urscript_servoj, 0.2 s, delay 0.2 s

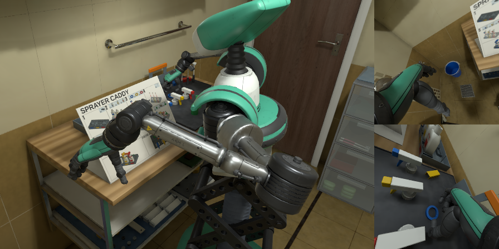R joints 80 83 -95 62 137 -56 -78, 450 -578 30, -2 0 -100, 80 60 -1, 30, tips 16 16 107, 16 78 107, 6 43 74, -10 40 66, -21 39 59. L joints 90 131 -61 133 106 -67 6, 302 438 282, -1 0 -100, -100 0 1, 96, tips 15 12 123, 21 -106 124, 4 -106 125, -12 -107 122, -28 -104 102. Torso joints 241. Base. Camera -43 959 797, 21 -83 -52, -96 -27 4
servoj([1.3935, 1.4561, -1.6562, 1.0893, 2.3957, -0.9823, -1.3559]) # right
rq_move(175) # right
set_thumb([0.016, 0.016, 0.107]) # right
set_index([0.016, 0.078, 0.107]) # right
set_middle([0.006, 0.043, 0.074]) # right
set_ring([-0.010, 0.040, 0.066]) # right
set_little([-0.021, 0.039, 0.059]) # right
servoj([1.5698, 2.2789, -1.0715, 2.3275, 1.8437, -1.1623, 0.1129]) # left
rq_move(0) # left
set_thumb([0.015, 0.012, 0.123]) # left
set_index([0.021, -0.106, 0.124]) # left
set_middle([0.004, -0.106, 0.125]) # left
set_ring([-0.012, -0.107, 0.122]) # left
set_little([-0.028, -0.104, 0.102]) # left
set_torso([0.241])
set_base([0.000, 0.000, 0.0000])

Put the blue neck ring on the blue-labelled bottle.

servoj([1.3352, 1.4210, -1.6637, 1.0504, 2.4561, -0.9444, -1.4131]) # right
set_index([0.015, 0.078, 0.108]) # right
set_middle([0.005, 0.043, 0.074]) # right
set_ring([-0.011, 0.040, 0.066]) # right
